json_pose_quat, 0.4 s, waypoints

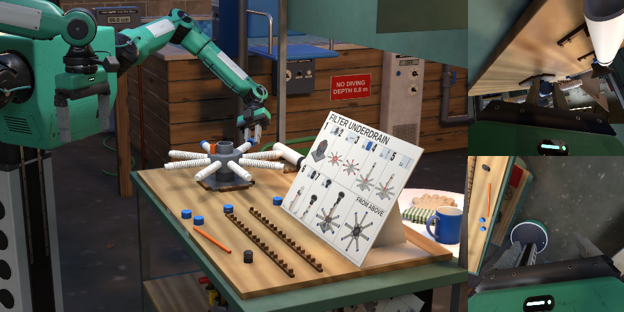R 460 -349 355, 0 0 -100, 0 -100 0, 110. L 364 590 91, 32 -74 -58, 91 9 40, 26. Base. Camera 1386 -1408 698, -46 84 -28, 88 48 -1
{"right": {"position": [0.460, -0.349, 0.355], "rotation": [0.000, 1.000, 0.000, -0.001], "gripper": 0.110}, "left": {"position": [0.364, 0.590, 0.091], "rotation": [0.432, 0.661, 0.597, -0.145], "gripper": 0.026}, "base": [0.000, 0.000, 0.000]}

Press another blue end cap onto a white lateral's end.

{"right": {"position": [0.460, -0.348, 0.355]}, "left": {"position": [0.363, 0.587, 0.091], "rotation": [0.430, 0.663, 0.596, -0.143], "gripper": 0.000}}
